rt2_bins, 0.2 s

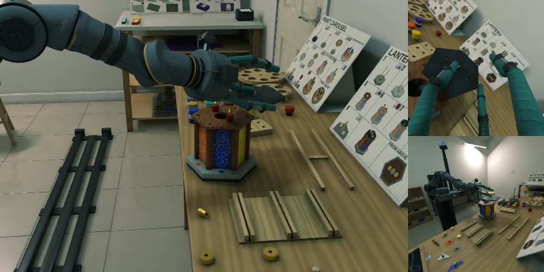R 795 112 1052, 84 43 -33, 38 -1 93, 85. Base. Camera 569 -766 1360, 9 90 -43, 100 -10 0

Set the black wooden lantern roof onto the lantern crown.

0 102 136 133 129 128 145 97 128 128 128
